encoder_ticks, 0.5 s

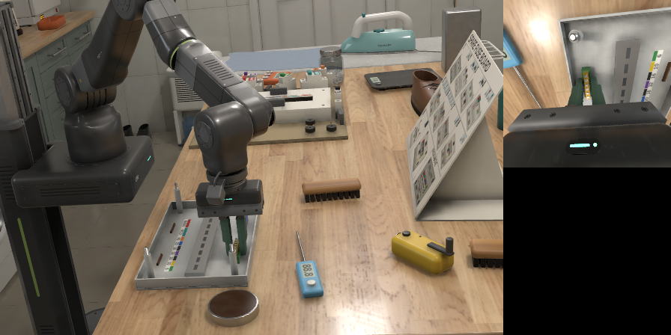R joints 46 62 53 0 64 44, 476 -522 882, 0 0 -100, -100 0 0, 13. Torso joints 480. Base. Camera 652 -1546 1460, -12 92 -38, 99 9 -10
2570,2755,2651,2050,2782,2549,13,480,0,0,2048

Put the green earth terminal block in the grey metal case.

2569,2753,2651,2049,2785,2549,28,481,0,0,2048
